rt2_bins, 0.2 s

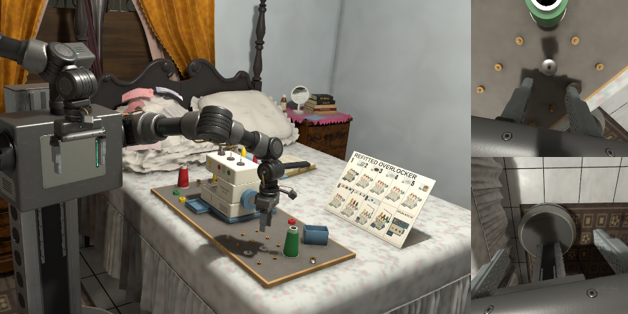R 371 -110 1119, 0 0 -100, 0 -100 0, 110. L 513 517 802, 0 -1 -100, 31 -95 1, 44. Base. Camera 1430 -672 1529, -64 70 -30, 72 69 7

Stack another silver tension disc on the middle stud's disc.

0 128 128 128 128 128 128 0 128 128 108 128 128 128 154 128 128 128
